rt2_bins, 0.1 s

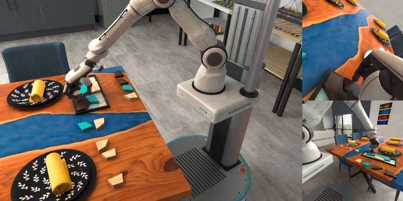R 630 -368 49, 2 0 -100, 97 -24 2, 14, tips 25 41 155, 25 90 156, 9 64 89, -15 61 80, -31 60 72. Base. Camera 897 762 798, -44 -69 -57, -84 54 0

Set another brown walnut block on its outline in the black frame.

0 127 109 127 128 128 129 255 128 128 128 128 128 128 128 128 128 128 128 128 128 128 128 128 128 128
